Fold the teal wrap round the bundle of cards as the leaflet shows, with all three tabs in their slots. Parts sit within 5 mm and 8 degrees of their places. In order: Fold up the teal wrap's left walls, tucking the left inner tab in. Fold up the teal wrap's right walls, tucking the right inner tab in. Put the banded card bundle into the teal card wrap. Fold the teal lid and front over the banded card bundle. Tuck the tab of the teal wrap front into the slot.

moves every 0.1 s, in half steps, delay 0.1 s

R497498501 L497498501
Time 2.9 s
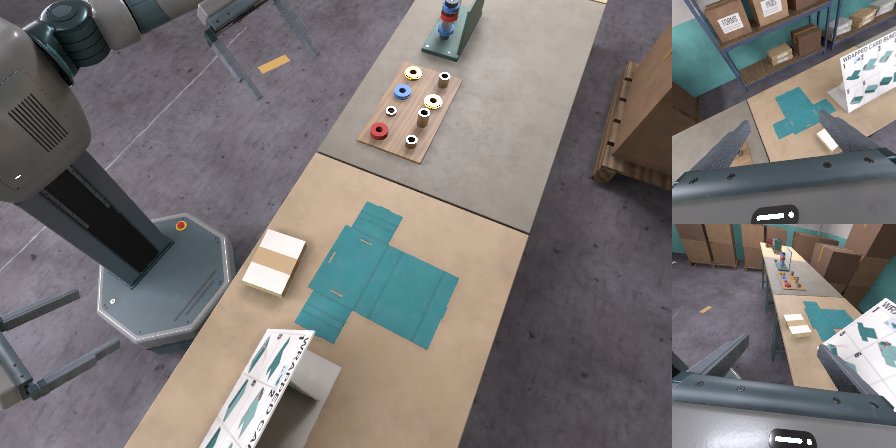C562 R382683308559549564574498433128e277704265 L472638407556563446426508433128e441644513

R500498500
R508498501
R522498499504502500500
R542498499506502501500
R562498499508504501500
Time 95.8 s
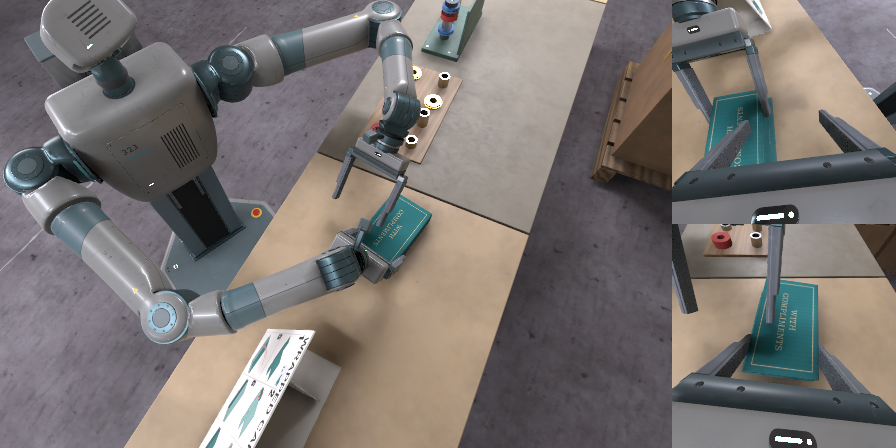C562 R518737367538576553579503439114e410699313 L503730387462576448422503562127e522686507

hold
hold
R498498499501500503500
hold
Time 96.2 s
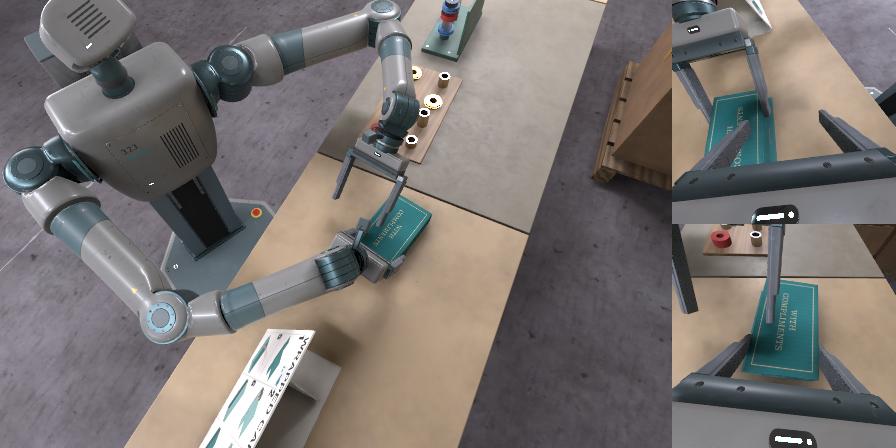C562 R518737367538576552579502439114e410699313 L503731387462576447422505562127e521686507

hold
R498498499501500503514 L497518501
R498496499 L497520501
R496486498 L499506502e505498493
R495474498 L502488505
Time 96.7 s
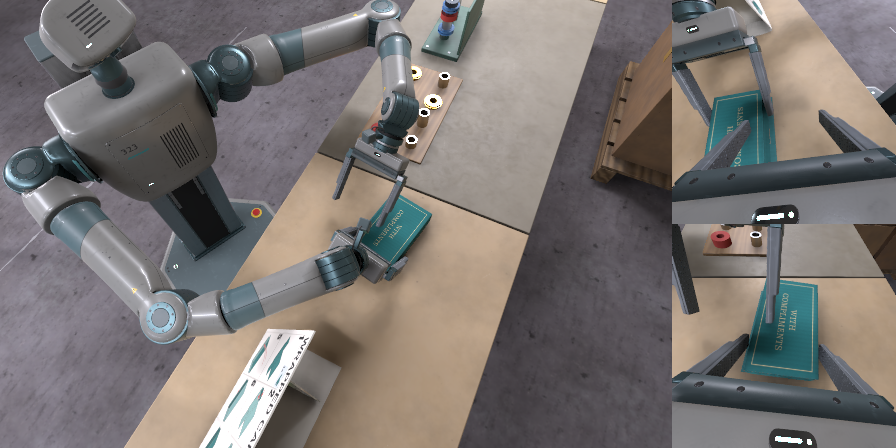C562 R518737366538576552579503439128e410699313 L503731387463576446422505562127e521686508

R489448491 L512466512
R481424487 L526442520
R468398484 L541420531
R458384481 L554410541
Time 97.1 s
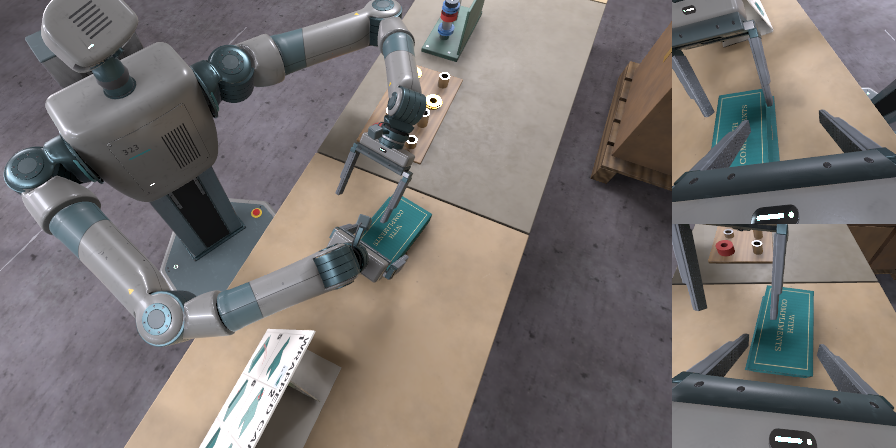C562 R516727364538576552579504438128e409693310 L507724390461576448421502562128e521684508

R452386479 L559414545500500500500
R454398480 L559424544
R461420485 L548442534
R470444489 L534458526
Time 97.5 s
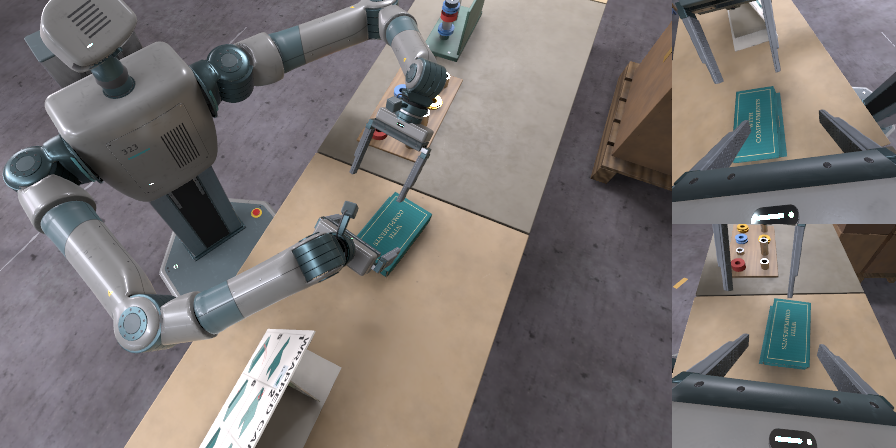C562 R510712362538576552579503438128e406686306 L516713396461576448421502562128e520681510

R481466494 L518474514
hold
R494492499
hold
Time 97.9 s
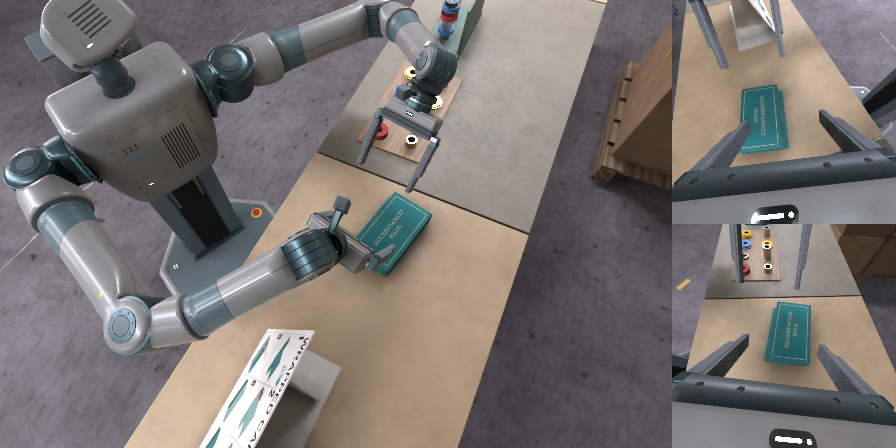C562 R507706361537576553579504439128e404682304 L519709398461576448421502562128e520680511

L497498501
hold
hold
hold
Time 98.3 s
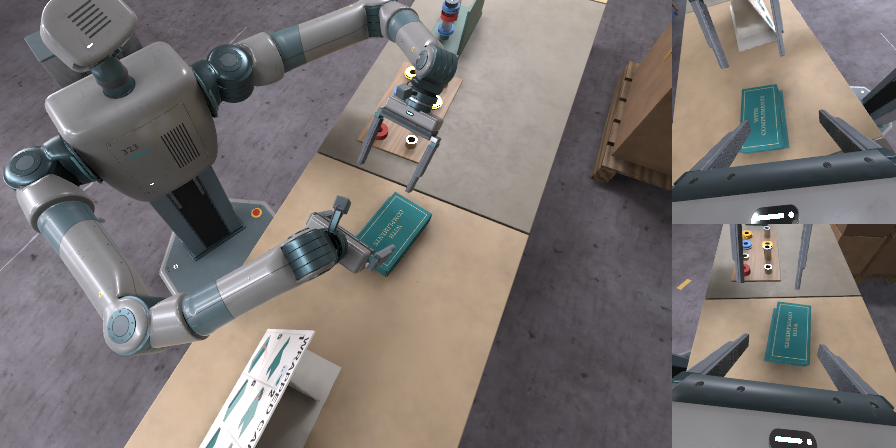C562 R507706361537576553579504439128e404682304 L519709399461576448421502562128e520680511

hold
hold
hold
hold
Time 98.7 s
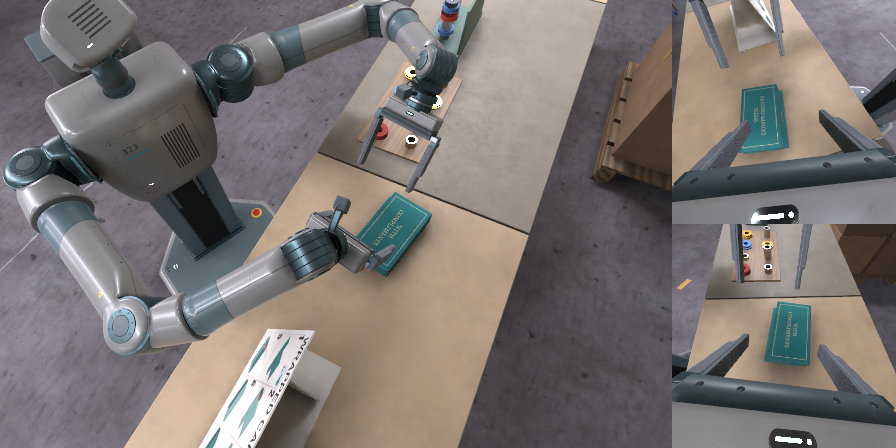C562 R507706360537576553579504439128e404682304 L519709399461576448421502562128e520680511

done
